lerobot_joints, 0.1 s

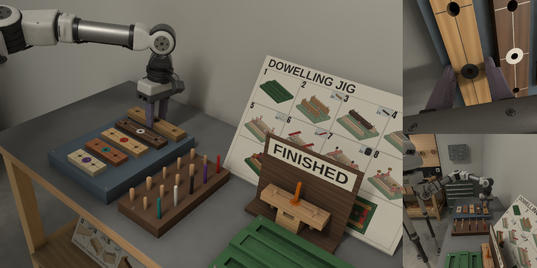R joints -34 107 95 91 70 90 41, 757 -105 32, -9 4 -100, -99 11 9, 37. Torso joints 581. Base. Camera 44 -669 571, 73 43 -54, 53 -84 5
{"j1.pos": -34.1, "j2.pos": 106.9, "j3.pos": 94.9, "j4.pos": 91.0, "j5.pos": 70.0, "j6.pos": 89.7, "j7.pos": 41.0, "grip.pos": 34, "t1.pos": 580.9, "forward.pos": 0.0, "left.pos": 0.0, "turn_left.pos": 0.0}

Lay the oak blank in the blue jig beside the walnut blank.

{"j1.pos": -33.7, "j2.pos": 106.8, "j3.pos": 95.0, "j4.pos": 90.8, "j5.pos": 70.1, "j6.pos": 89.6, "j7.pos": 40.9, "grip.pos": 0, "t1.pos": 580.9, "forward.pos": 0.0, "left.pos": 0.1, "turn_left.pos": 0.0}
